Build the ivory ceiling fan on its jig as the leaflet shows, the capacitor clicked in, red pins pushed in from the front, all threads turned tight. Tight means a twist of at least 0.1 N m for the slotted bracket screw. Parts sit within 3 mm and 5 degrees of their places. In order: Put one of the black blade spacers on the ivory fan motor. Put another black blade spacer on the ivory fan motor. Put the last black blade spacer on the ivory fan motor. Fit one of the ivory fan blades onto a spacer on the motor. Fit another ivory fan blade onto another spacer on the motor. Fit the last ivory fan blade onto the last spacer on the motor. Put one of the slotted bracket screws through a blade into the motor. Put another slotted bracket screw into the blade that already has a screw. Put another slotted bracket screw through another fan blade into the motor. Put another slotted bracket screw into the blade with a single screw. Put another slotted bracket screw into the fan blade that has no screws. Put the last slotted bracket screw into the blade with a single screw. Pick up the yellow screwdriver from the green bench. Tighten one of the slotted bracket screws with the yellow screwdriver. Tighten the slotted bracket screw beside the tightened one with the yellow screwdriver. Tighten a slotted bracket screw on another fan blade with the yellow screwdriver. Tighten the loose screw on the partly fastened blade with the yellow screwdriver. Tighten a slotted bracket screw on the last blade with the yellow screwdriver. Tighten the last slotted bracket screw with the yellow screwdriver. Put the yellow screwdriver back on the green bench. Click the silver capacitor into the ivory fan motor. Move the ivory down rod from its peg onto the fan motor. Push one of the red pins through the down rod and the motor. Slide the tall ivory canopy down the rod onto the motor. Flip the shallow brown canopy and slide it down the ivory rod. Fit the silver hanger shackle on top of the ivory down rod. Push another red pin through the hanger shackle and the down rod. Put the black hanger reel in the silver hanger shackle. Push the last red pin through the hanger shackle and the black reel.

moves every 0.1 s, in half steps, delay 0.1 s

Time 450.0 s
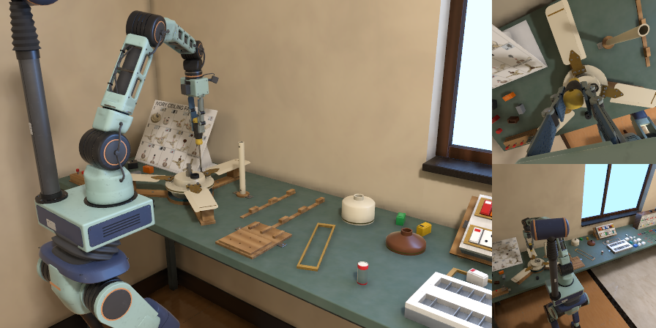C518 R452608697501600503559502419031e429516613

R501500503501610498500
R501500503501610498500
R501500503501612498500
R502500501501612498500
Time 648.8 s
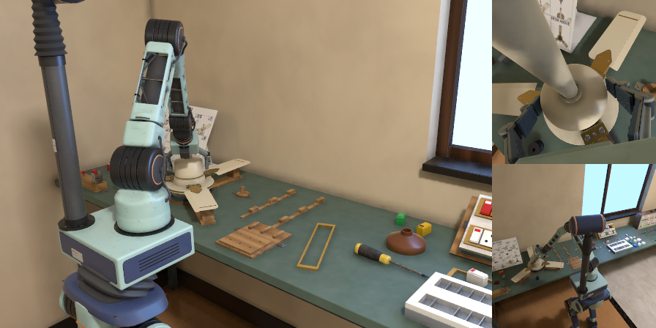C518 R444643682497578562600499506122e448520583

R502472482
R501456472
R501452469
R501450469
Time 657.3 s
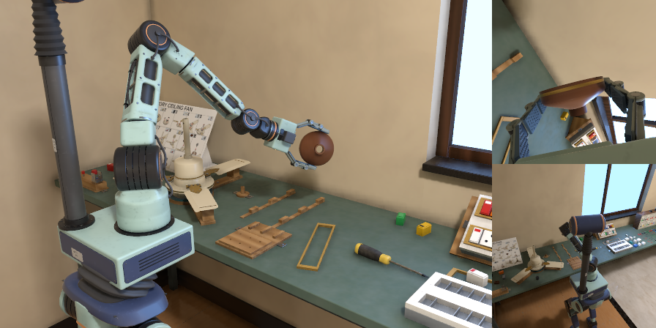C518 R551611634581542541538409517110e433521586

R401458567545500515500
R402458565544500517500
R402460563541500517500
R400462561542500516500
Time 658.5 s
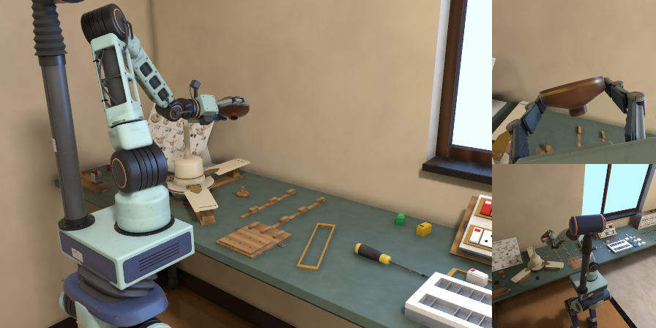C518 R482586673566515573571455446110e413512564

R388472547540490516500
R388476544540488519500
R389480542541488517500e452526519
R402492534540486516500e449534527
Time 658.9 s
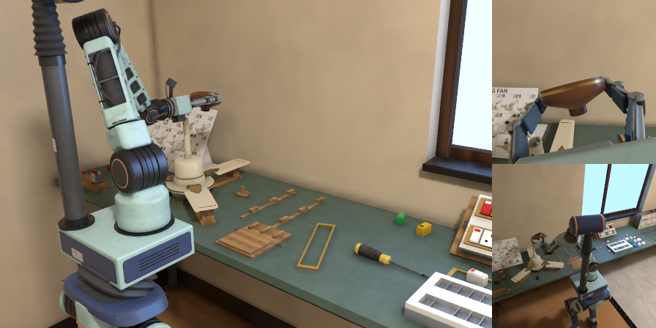C518 R457581682559500580579483442110e405516567

R421504525535486516500
R457518515524490511500
R484528506511496505500
R497520501
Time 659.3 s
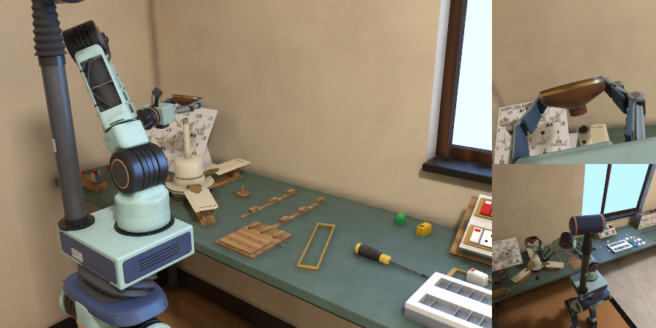C518 R446583686554490583584500445110e399521572

hold
hold
hold
hold
R501504498500498500500
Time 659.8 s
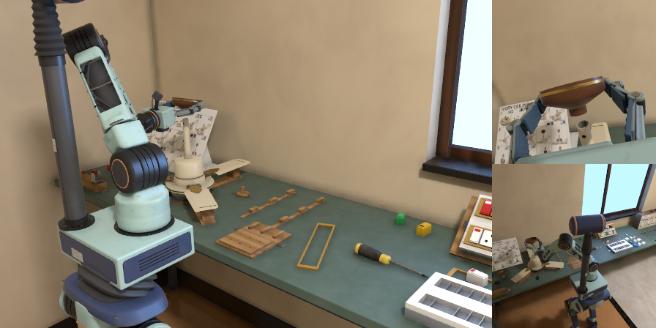C518 R446585686554489583584500446110e397523574

R501510498
R501512498
R499510497
R501510496501498498500
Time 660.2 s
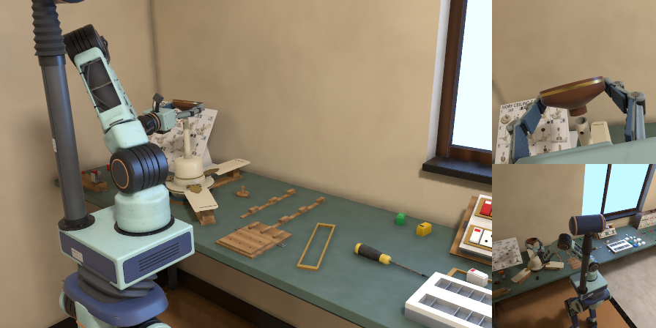C518 R446587685553489584584500446110e397524574

R499510494
R499508494
R495504492503500499500
R495502492507500497500
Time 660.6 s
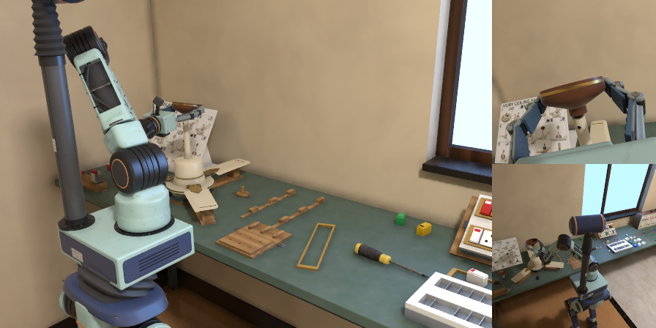C518 R446589684552488584585500447110e396525575

R496502495509500494500
R497502498513500492500
R496504495519500489500
R496506495519500489500
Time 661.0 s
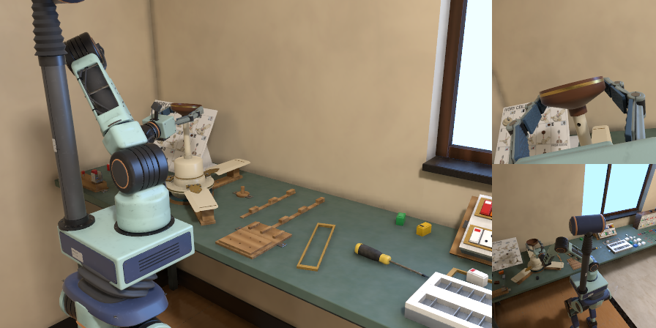C518 R445589683551476583585500447110e391532580

R499508497513500492500
R501508498509500494500
R501510498508500495500
R500512500508500495500
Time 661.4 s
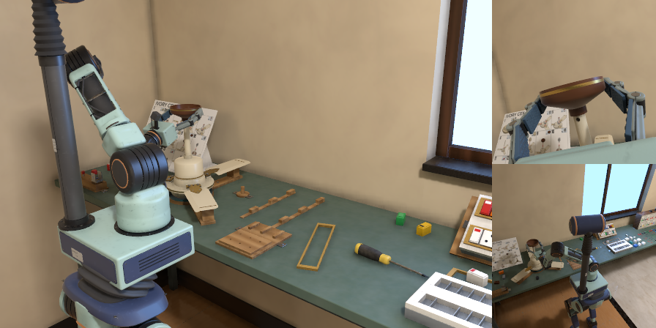C518 R444591682550467580585500448110e387540585

R500508500508500495500
R500500500500500500500
hold
hold
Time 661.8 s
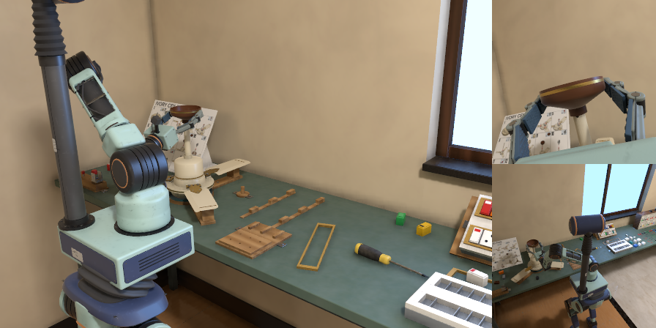C518 R445592682549465579585501447110e387541587

hold
hold
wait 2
R500502500
R500504500501500498500
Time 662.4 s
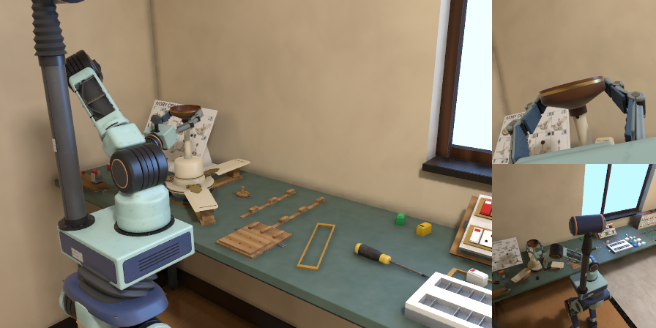C518 R444592682549465580585500448110e387541586

R500504500
hold
hold
R500504500
R500524500
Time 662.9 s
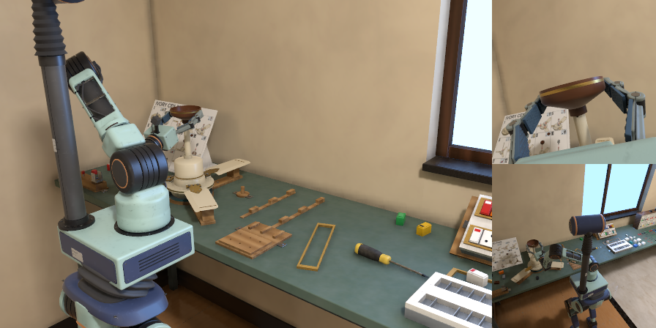C518 R444592682549464579585500448110e386543587

R500546500
R500564500
R500570500
R500572500
